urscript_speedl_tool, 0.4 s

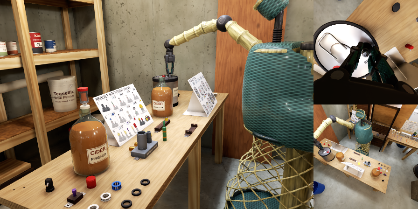R 104 288 2041, 0 100 0, 99 0 15, 24. Base. Camera 564, -1 27 96, 100 4 0

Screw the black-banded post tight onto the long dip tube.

speedl(in_tool([-0.001, -0.001, 0.000, 0.01, 0.00, -2.00]), a=5)
rq_move(199)
set_base([0.000, 0.000, 0.000])
